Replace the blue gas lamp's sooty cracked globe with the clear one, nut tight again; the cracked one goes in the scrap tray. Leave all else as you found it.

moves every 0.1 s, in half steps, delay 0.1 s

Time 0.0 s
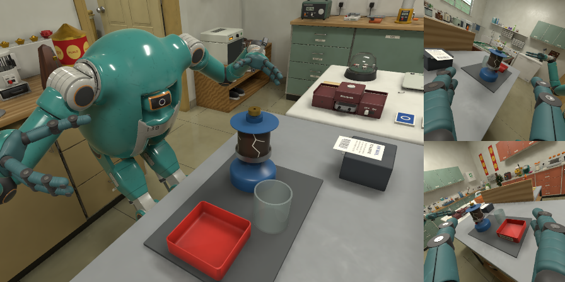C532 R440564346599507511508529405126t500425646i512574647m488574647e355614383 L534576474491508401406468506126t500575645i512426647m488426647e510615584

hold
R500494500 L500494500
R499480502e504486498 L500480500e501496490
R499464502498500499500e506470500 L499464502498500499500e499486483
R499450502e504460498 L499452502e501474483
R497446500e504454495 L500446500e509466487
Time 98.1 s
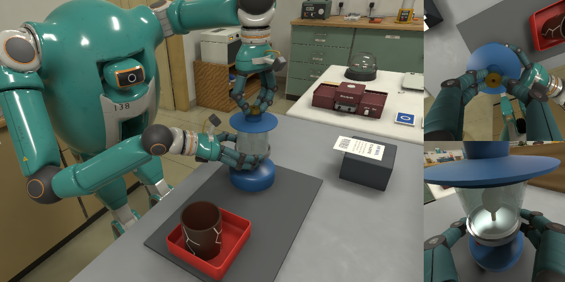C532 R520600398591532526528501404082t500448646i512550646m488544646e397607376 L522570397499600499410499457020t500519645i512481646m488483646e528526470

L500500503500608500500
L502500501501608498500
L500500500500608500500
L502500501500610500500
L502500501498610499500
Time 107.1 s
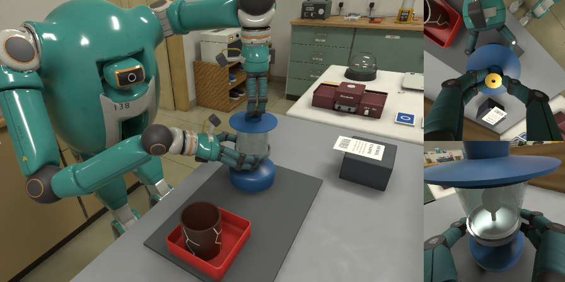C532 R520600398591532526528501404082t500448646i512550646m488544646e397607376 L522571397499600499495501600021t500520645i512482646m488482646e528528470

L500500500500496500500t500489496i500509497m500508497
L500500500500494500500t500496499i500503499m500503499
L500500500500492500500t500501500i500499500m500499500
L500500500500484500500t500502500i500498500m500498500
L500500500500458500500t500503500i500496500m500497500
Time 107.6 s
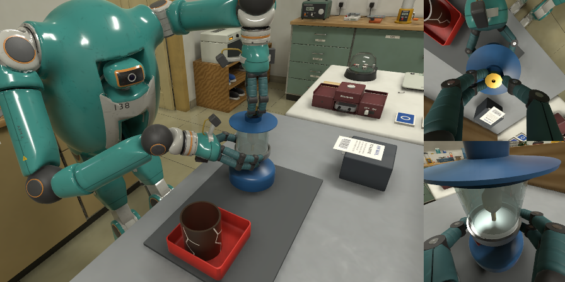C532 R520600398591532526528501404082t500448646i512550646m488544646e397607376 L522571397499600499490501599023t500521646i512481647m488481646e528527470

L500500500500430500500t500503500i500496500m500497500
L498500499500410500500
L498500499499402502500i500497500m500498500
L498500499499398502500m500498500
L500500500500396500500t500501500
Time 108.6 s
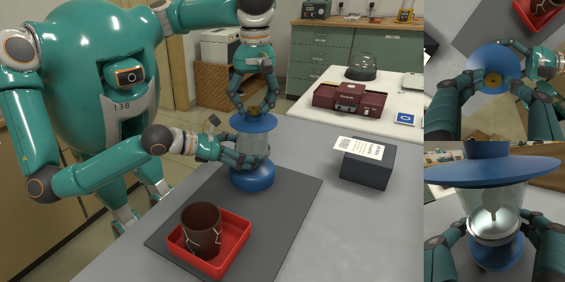C532 R520600398591532526528501404082t500448646i512550646m488544646e397607376 L522570397499600499401499485032t500525646i512476647m488476646e528527470

L501500498499396502500
L500500500499396502500
L500500500502396501500
L501500498502396501500
L501500498500396500500
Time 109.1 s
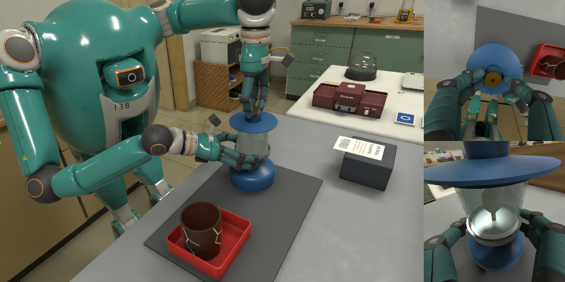C532 R520600398591532526528501404082t500448646i512550646m488544646e397607376 L522570396499600499465499406033t500525646i512476647m488476646e528526470

L502500501500396500500
L502500501500398500500
L502500501499398502500e500490503
L502498501499396502500
L502498501502396501500
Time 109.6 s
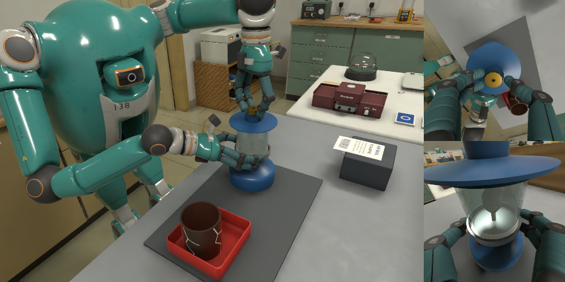C532 R520600397591532526528501404082t500448646i512550646m488544646e397607376 L522570396499600499558499419033t500525646i512476647m488476646e528525470

L500500500502396501500
L500500500500398500500
L500500503500396500500
L500500503499396502500
L500500503499400502500
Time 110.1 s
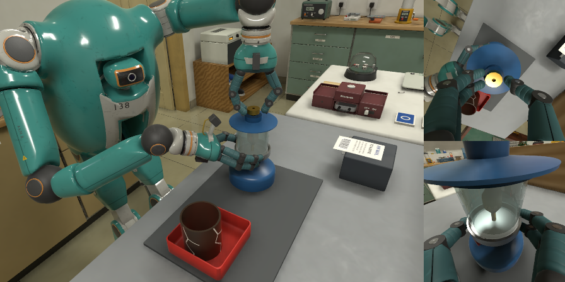C532 R520600398591532526528501404082t500448646i512550646m488544646e397607376 L522570397500600499600500502033t500525646i512476647m488476646e528523471

L502500501502414501500
L500500500502434501500
L499500502500462500500
L499500502
hold
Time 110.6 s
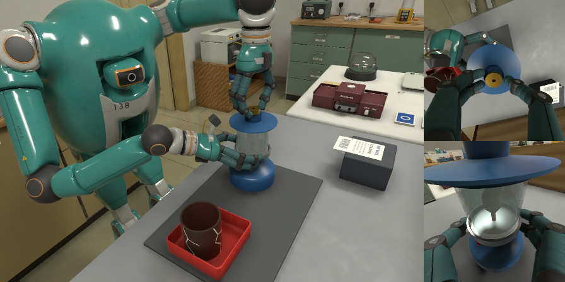C532 R520600398591532526528501404082t500448646i512550646m488544646e397607376 L522570397499600499581501559033t500525646i512476647m488476646e528522471

hold
L500500500500500500500t500495500i500505500m500505500
L500500503500498500500
Lt500495500i500505500
L502500501500498500500t500495500i500505500m500505500
L500500500t500499500i500505500m500505500
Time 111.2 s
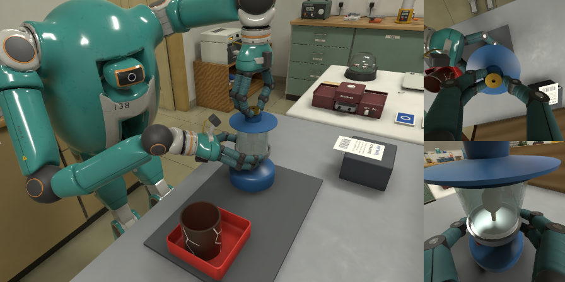C532 R520600398591532526528501404082t500448646i512550646m488544646e397607376 L522570397500600499580501559024t500521646i512480647m488480647e528522471

Lt500494498i500504499m500504499
Lt500483493i500513495m500512495
Lt500472486i500521491m500520491
L500500500500512500500t500469483i500523489m500523489
L500498500500534500500i500523490m500523490
L500498500500562500500
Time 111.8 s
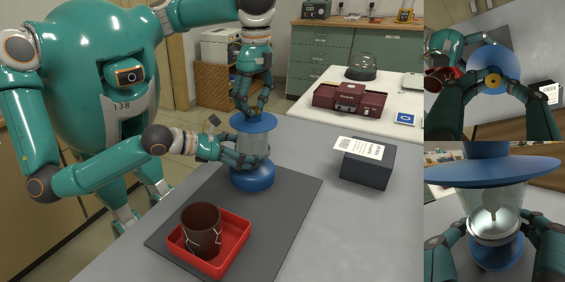C532 R520600398591532526528501404082t500448646i512550646m488544646e397607376 L522571397499600499582501557018t500518645i512483646m488483646e528523471

L500498500500588500500
L498498499500602500500t500471485
L498498499500608500500
L498498499498608499500
L498498499498610499500
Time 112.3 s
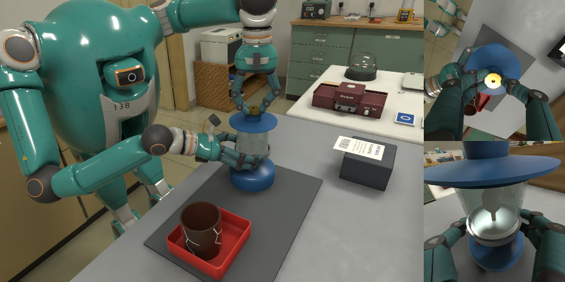C532 R520600398591532526528501404082t500448646i512550646m488544646e397607376 L522571397499600499598501481018t500518645i512483646m488483646e528524471

L498498499500608497500
L498498499501608498500
L497498500500608500500
L497500500498608499500
L497500500498608499500
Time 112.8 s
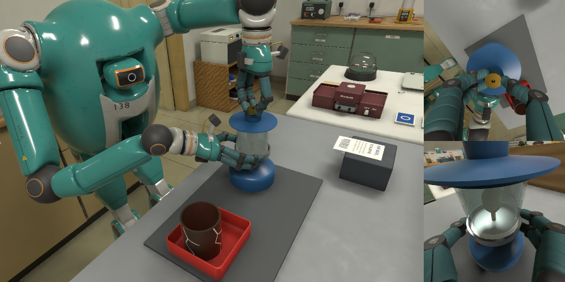C532 R520600398591532526528501404082t500448646i512550646m488544646e397607376 L522571397499600500535500406018t500518645i512483646m488483646e528525470

L497500500500608500500
L497500500500608500500
L499500502498610499500
L498498503498610499500
L498498503500608500500
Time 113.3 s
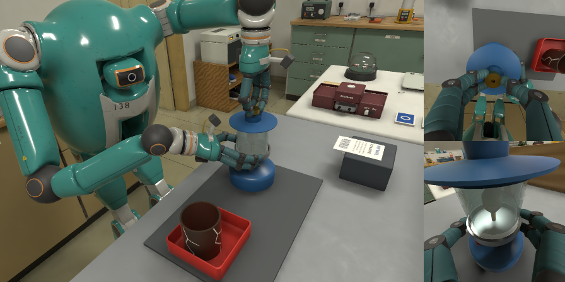C532 R520600398591532526528501404082t500448646i512550646m488544646e397607376 L522571396499600499439499421018t500518645i512483646m488483646e528526470

L499500502500608500500
L499500502500606500500
L500498503500598500500
L500498503500586500500
L500500503500570500500
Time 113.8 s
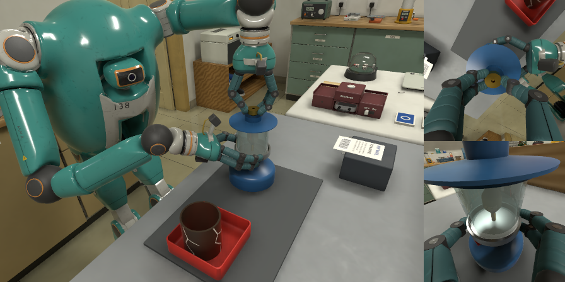C532 R520600398591532526528501404082t500448646i512550646m488544646e397607376 L522571397499600499400499498018t500518645i512483646m488483646e528527470

L502500501500556500500
L500498500500544500500
L500498500500536500500
L500500500499528502500
L500500500499522502500
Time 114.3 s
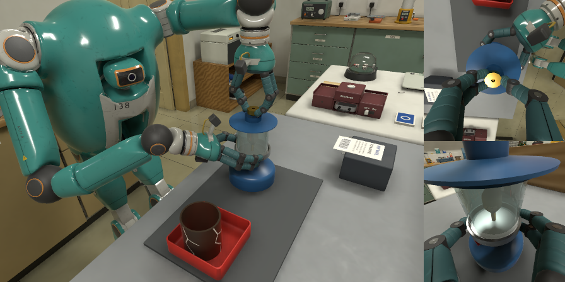C532 R520600398591532526527501404082t500448646i512550646m488544646e397607377 L522571397500600500416500554018t500518645i512483646m488483646e528527470

L500498500500514500500i500524489
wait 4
L498498499
hold
hold
L498498499500508500500
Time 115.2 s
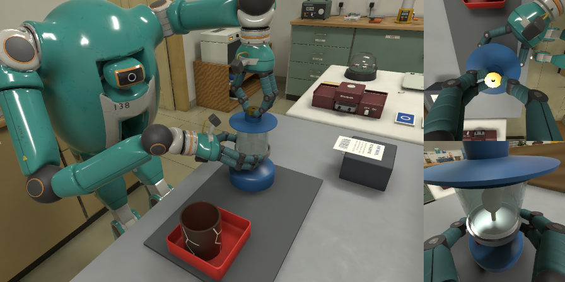C532 R520600398591532526527501404082t500448646i512550646m488544646e397607377 L522571397499600499421500561018t500518645i512482646m488484646e528527470

L498498499500518500500
L498498499500524500500
L498498499500526500500
L498498499500528500500
L498498499500528500500
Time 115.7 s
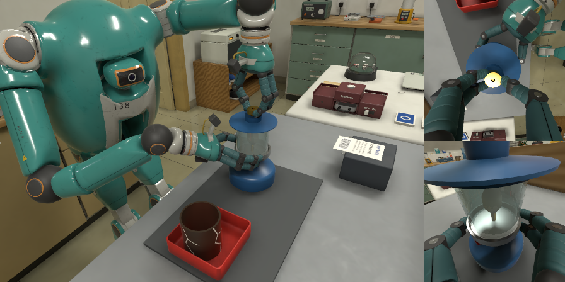C532 R520600397591532526527501404082t500448646i512550646m488544646e397607377 L522571397500600499430500572018t500518645i512482646m488484646e528527470

L498498499500526500500
L498498499499522502500
L498498499499516502500
hold
hold
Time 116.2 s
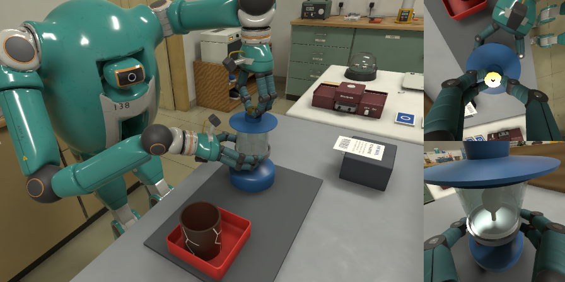C532 R520600397591532526527501404082t500448646i512550646m488544646e397607377 L522571397499600499444500583018t500518645i512482646m488484646e528527470

L498496499500488500500t500478490i500520492m500516493
L498496499500476500500t500492497i500507498m500506498
L498496499500482500500t500501500i500499500m500499500
Lt500502500i500498500m500498500
Lt500503500i500497500m500497500
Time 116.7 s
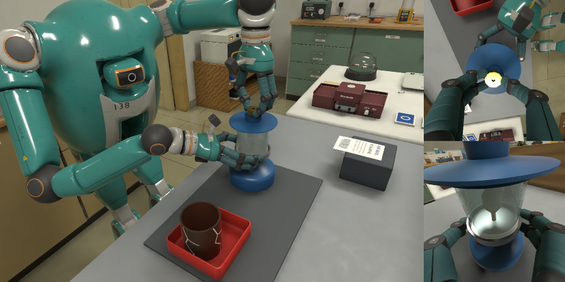C532 R520600397591532526527501404082t500448646i512550646m488544646e397607377 L522570397499600499435500576020t500519645i512481647m488483646e528527470

Lt500503500i500496500m500496500
Lt500513500i500488500m500487500
Lt500520500i500481500m500475499
Lt500526501i500475500m500471500
Lt500527500i500472500m500472500
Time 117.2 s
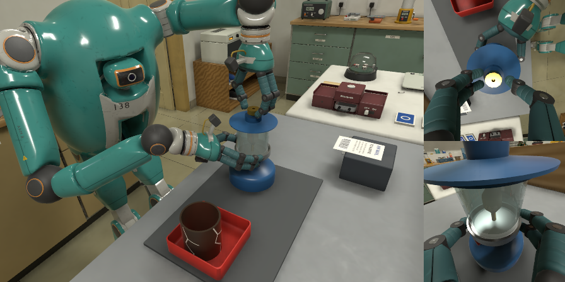C532 R520600397591532526527501404082t500448646i512550646m488544646e397607377 L522570397499600499435500576044t500531645i512470647m488470647e528527470

Ri500486500m500494500 Lt500529500i500472500m500475500
Rt500508500i500493500m500497500 L499492502t500528499i500476500m500474500
Rt500499500i500500501m500501500 L499480502t500520499
R498500499t500498500i500501500m500501500 L500462503t500509499i500488499e497468500
Rt500497500i500502500m500503500 L505446507t500503500e496452505
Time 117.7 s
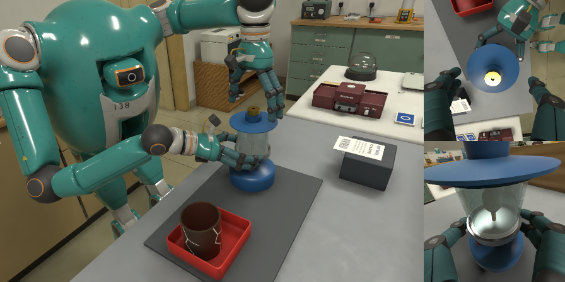C532 R520600397591532526527501404084t500447645i512551646m488545646e397607377 L522568397499600499435500576125t500573646i512432647m488428647e528526470

R500498500t500497500i500503500m500504500 L512450520e502462520
Rt500493500i500508500m500513500 L520466539e511474537
Rt500485499i500515500m500523499 L527482552e516474554
Rt500482500i500519501m500528499 L529490556e517480556
R491500498i500514500m500517500 L526492548
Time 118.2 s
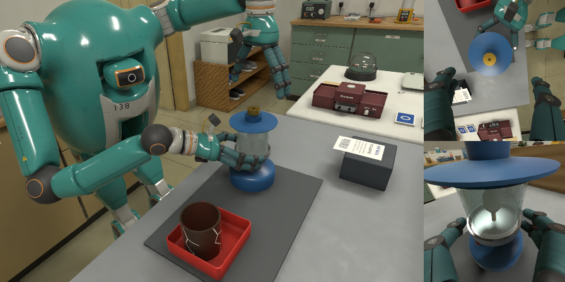C532 R520600397591532526528500404103t500439646i512559646m488557647e397607376 L526558405499600499435500576126t500576646i512425647m488426647e530516478

R479500494i500508500 L520498536
R464494487499500502500t500498500i500502500 L511498521
R451484482497500508500 L504498508
R437470476496500515500
R428454469494500523500
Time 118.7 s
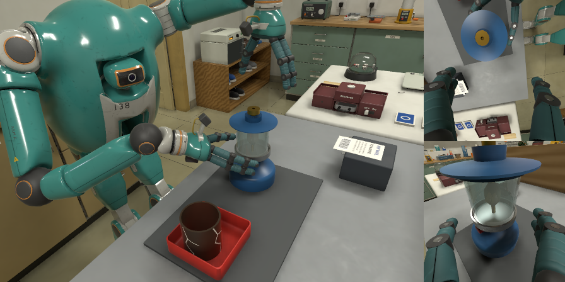C532 R514599396591534526528500404126t500425646i512575646m488575646e391607373 L530557413499600499435500576126t500576646i512426647m488426647e532515486

R425446466490500528500
R428446469490498528500
R443456475493498522500e496458453
R462470483496500515500e500472472
R479484491498500509500
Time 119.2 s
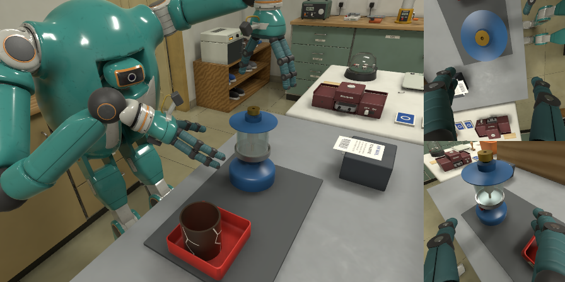C532 R495587387581554523528498404126t500425645i512574647m488574647e386595359 L530557413499600499435500576126t500576646i512426647m488426647e532516486

hold
hold
hold
hold
hold
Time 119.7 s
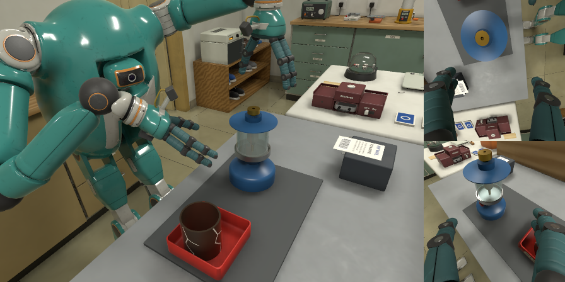C532 R491585386578559522528499404126t500425645i512574647m488574647e386593357 L530557413499600499435500576126t500576646i512426647m488426647e532516486

hold
hold
hold
hold
hold
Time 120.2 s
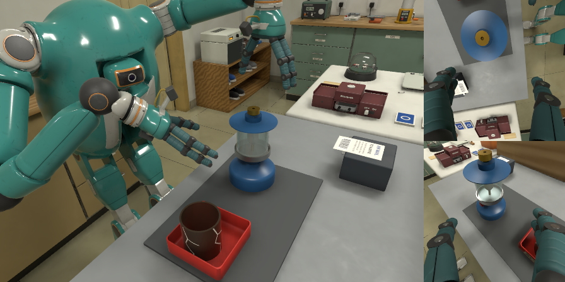C532 R491585386578559522528499404126t500425645i512574647m488574647e386593357 L530557413499600499435500576126t500576646i512426647m488426647e532516486

done
